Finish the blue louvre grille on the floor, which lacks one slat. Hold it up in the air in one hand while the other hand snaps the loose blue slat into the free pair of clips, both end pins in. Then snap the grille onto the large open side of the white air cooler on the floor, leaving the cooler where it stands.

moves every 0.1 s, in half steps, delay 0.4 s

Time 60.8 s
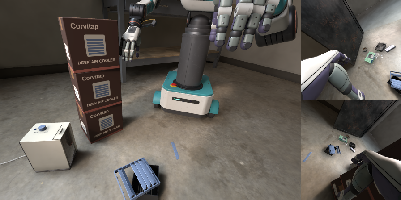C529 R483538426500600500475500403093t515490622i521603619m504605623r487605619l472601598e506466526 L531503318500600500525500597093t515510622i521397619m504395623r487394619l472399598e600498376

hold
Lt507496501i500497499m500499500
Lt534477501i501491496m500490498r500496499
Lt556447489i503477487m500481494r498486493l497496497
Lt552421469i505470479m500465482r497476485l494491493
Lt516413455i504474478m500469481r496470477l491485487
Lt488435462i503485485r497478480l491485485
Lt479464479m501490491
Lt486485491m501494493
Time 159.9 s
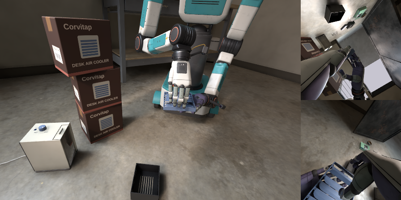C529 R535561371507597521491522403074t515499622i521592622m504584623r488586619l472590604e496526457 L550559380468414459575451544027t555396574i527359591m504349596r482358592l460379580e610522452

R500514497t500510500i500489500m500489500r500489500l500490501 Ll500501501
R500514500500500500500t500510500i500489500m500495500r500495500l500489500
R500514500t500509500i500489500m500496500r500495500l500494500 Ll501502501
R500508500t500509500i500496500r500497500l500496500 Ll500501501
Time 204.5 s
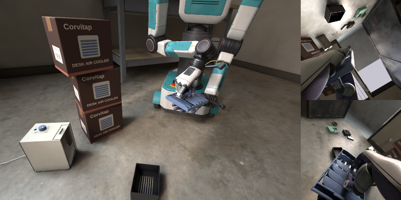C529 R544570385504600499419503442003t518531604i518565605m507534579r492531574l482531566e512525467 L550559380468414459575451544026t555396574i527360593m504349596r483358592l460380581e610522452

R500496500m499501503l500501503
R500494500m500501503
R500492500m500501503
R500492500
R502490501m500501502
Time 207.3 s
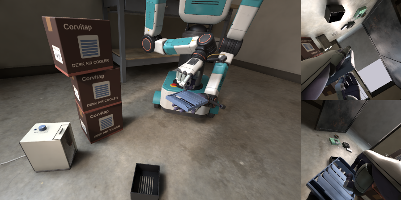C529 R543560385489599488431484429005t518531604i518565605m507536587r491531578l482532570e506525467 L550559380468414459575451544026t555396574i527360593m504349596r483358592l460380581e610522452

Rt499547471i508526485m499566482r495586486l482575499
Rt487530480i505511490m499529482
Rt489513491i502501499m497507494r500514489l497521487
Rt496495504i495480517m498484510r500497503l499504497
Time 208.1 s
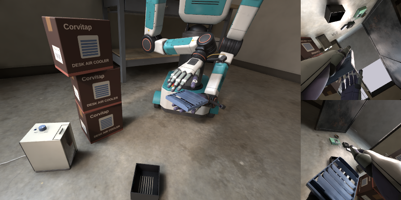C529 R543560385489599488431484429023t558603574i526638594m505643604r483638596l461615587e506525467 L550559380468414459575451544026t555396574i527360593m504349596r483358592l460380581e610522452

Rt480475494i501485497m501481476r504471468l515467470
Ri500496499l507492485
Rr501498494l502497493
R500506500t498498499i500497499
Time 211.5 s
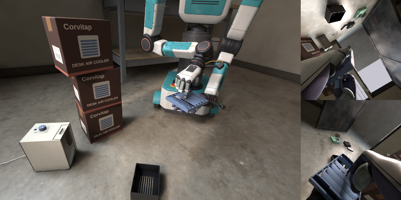C529 R543568385490599488432484429000t522545580i518550619m506536587r492532578l481532571e504525466 L550559380468415459575451544026t555396574i527360593m504349596r483356590l460380581e610522452

R499512504 Li500500499r499505507l500500499
R499514504
Li500501500m501501500r498506508l500501500
R500512506 Li499500500r498508510l500500501
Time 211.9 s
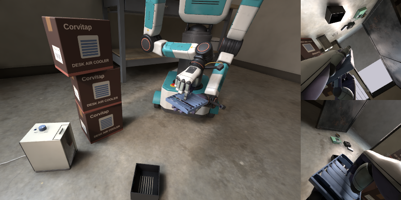C529 R543569386490599487432483429000t522545580i518550619m506536587r492532578l481532571e504525467 L551560380467415460574450544027t555396574i527360592m504349595r483355588l460380581e610522452

Li500501501r498509510
R500514506 Li500501502m500501501r498509511l500499500
Lr498510511l500501501
Lm500502501l500501500
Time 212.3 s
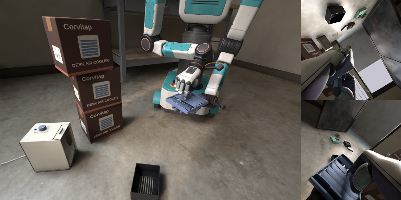C529 R543569386490599487432483429000t522545580i518550619m506536587r492532578l481532571e504525467 L551560380467415460574450544027t555396574i527360591m504348595r483355588l460380580e610522452

Lm500503503
Lm500504503r498511513
Lm500501501r498512513l500500501
Lr498512514
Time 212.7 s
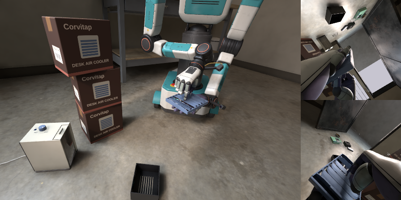C529 R543569386490599487432483429000t522545580i518550619m506536587r492532578l481532571e504525467 L551560380467415460574450545027t555396574i527360592m505349595r483355588l460379581e610522452

Lm500499499r498512513
R500516506 Lt501500500m500500501r498512513
R500520506 Lm500502503r498513514l500500499
R500522506 Lm500501502r498514515l500499499
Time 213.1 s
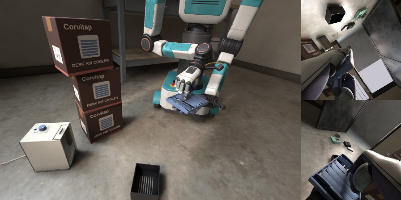C529 R543569386490599486432483429000t522545580i518550619m506536587r492532578l481532571e504525467 L551560380467415460574450545026t555396574i527360592m505350596r482356589l460380581e610522452

R500522506 Ll499500500
R499522507 Lt500501500m500501502r498515516l500500501
R499522507 Lr498516516
R499524507 Lr499517517l500500499
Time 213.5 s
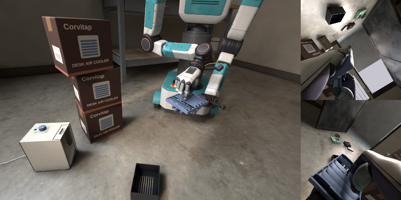C529 R543570386490599486432483429000t522545580i518549619m506536587r492532578l481532571e504525467 L551560380466415460574450545026t556396574i527360592m505350596r482356589l460380581e610522452

R501524508 Lt499500500
R501524508 Lm499503503r498518517
Lt500499500m499503503r498518518
R499524507i500501500
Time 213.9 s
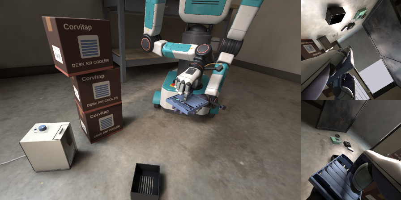C529 R543570386490598486432483429000t522545580i518549619m506536587r492532578l481532571e504525467 L551560380466415460574449545027t556397574i527360592m505349596r482356589l460380581e610522452

R499526507 Lm500502502
Lr498520519
Lt500501500r498521520
Lm499502503r498522520
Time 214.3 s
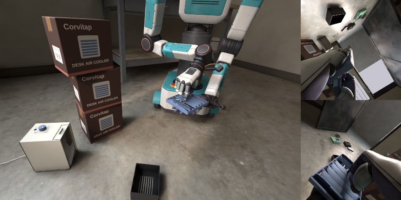C529 R543570386490598486432483429000t522545580i518549619m506536587r492532578l481532571e504525467 L551561380466415460574449545026t555396574i527360592m504350597r483356589l460379580e610522452

Lr498522520
Lt499500500r498523521
Lt500499500
Lm499501501r498523520
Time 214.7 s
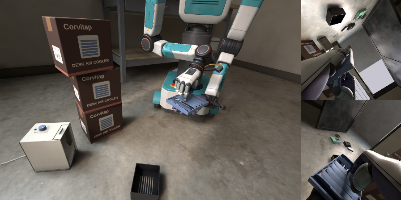C529 R543571385490598486432482429000t522545580i518549619m506536587r492532578l481532571e504525467 L551561380465415460573449545026t555396574i527360592m505350596r483356589l460379580e610522452

R499524510 Lr498524521
R499522510
R501518508 Lt500501501m500501501
R501514508 Lt501501501i500499499r499524521
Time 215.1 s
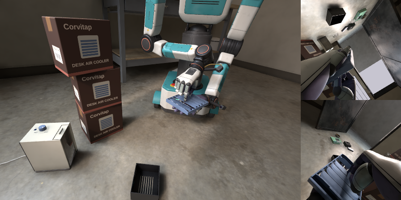C529 R543571385490598486432482429000t522545580i518549618m506536587r492532578l481532571e504525467 L551561380465415460573449545026t555396574i527360593m504350597r483357590l460379580e610522452

R501512508 Lt500501501m501500500r499524520
R499510507 Lm501499499
R499508507i500499500 Lt499500500
R500508506
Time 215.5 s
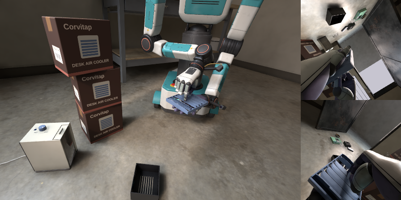C529 R543570386490598486432483429000t522545580i518549619m506536587r492532578l481532571e504525467 L551561380465415460574449545025t556396574i527360593m504351598r482358592l460379580e610522452

R500506506i500497499 Lt499499500r501519515
R500504506i501496498 Lt501500499r501519514
R500502506 Lt499499499r502518513
R500502506i501496498 Lt500500499r502517512
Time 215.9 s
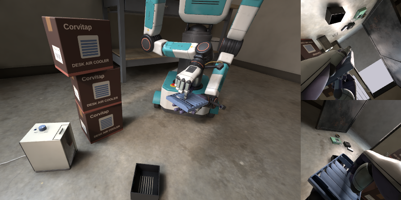C529 R543568386490599486432483429000t522545580i518549619m506536587r492532578l481532571e505525468 L550560380466415460574450545027t555397575i527359592m505350597r481363597l460379580e610522452

R499498504 Lr502512509
R499490504 Lt499499500r502508506
R497482503 Lt502500500r502503503
R499472502i500500501e500502494 Lt501500500r502499499
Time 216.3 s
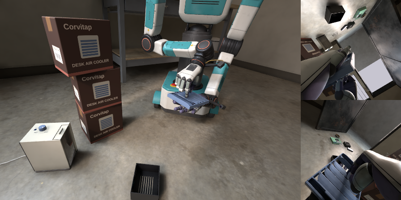C529 R543566386490599487432483429000t522545580i519544616m506536587r492532578l481532571e505525468 L550559380467414460575451545026t555396574i527359592m505350597r481370604l460379580e610522452

R500466500i499501501 Lt500500501r501492494
R501468498i499503502 Lr499487489
R500472500i499504501 Lt501501500r499488490
R500482500i499503501 Lt501500500r499491491
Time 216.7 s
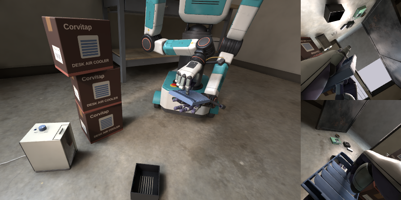C529 R543563387490599488432484428000t522545580i519543616m506536587r492532578l481532571e505525468 L550558380468414460575451545026t556396574i527359592m505350597r483377610l460379580e610522452

Ri500502501 Lt499500500r499494493
Lt499500500r500497496
Lr500497497
Lr500499499
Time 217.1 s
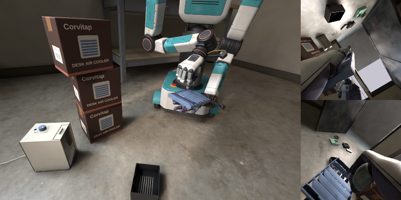C529 R543556386490599488432484428000t522545580i518548619m506536587r492532578l481532571e506525468 L550559380468414460575451545026t556396574i527359592m505350597r483363598l460379580e610522452

hold
R498500499
R493506486501500498500
R486514474504500495500
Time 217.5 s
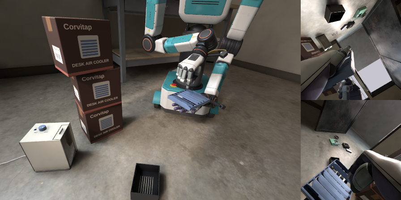C529 R543556386490599488432484428000t522545580i518549619m506536587r492532578l481532571e506525468 L550559380468414459575451544027t555396574i527359592m505350597r483358592l460379580e610522452

R482520469504500495500
R481522467504500495500
R484526473504500495500
R489532482e488502484
R492530491
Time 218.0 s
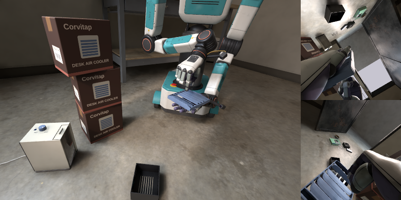C529 R542558384491599489432486428000t522545580i518549619m506536587r492532578l481532571e506525466 L550559380468414459575451544027t555396574i527359592m505350597r483358592l460379580e610522452

R494522495
R497512497
R495504496
R493500496 Lr500502502
